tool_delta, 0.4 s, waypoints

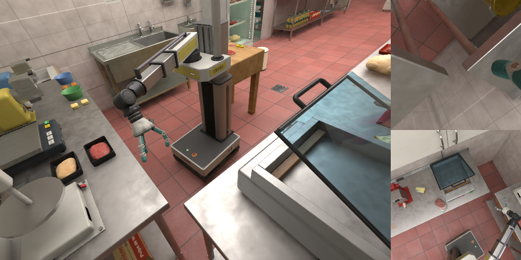R -238 571 543, 40 81 -44, 69 -58 -44, 142, tips 0 -99 137, 46 26 147, -86 50 138. Camera 704, -8 66 75, 99 11 0

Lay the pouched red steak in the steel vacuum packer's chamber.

R574632524468500499500t500500500i500500500m500500500
